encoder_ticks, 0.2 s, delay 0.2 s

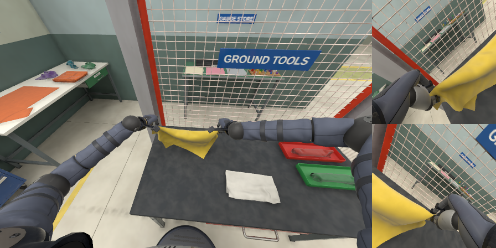R joints 91 36 -120 100 26 -50 97, 622 -146 1039, 21 1 -98, 98 6 21, 0, tips 14 50 123, 23 54 127, 3 45 124, -12 47 122, -28 49 109. L joints 34 42 -40 101 31 -57 30, 616 225 1039, 20 -4 -98, -96 19 -20, 0, tips 15 -37 125, 22 -49 125, 8 -49 126, -13 -47 122, -28 -49 110. Torso joints 864. Base. Head 5 45. Camera 131 7 1578, 70 6 -71, 9 -100 0
3086,2458,680,3186,2344,1475,3152,0,14,50,123,23,54,127,3,45,124,-12,47,122,-28,49,109,2432,2530,1598,3193,2395,1402,2390,0,15,-37,125,22,-49,125,8,-49,126,-13,-47,122,-28,-49,110,864,0,0,2048,2104,2560

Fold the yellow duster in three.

3079,2446,680,3150,2358,1502,3134,0,20,79,105,19,32,116,5,38,120,-12,48,122,-28,50,109,2446,2515,1591,3156,2406,1410,2373,0,19,-74,105,18,-29,115,5,-38,120,-13,-47,122,-27,-50,110,864,0,0,2048,2104,2560
